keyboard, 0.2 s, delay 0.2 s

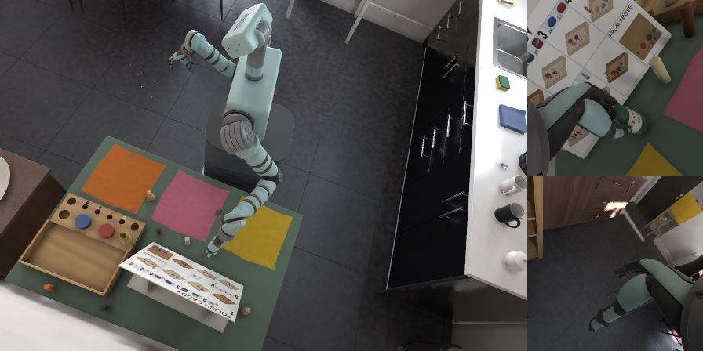R -171 1293 1155, 15 99 -3, -97 16 18, 81, tips 13 -10 103, 18 89 104, 3 90 105. L 46 1341 280, 0 100 0, 59 0 80, 31, tips 13 -16 104, 18 -60 105, 4 -59 105. Base. Camera 2214, 17 89 42, 98 -19 0

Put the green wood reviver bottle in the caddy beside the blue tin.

L> a8 r38 w4 x15
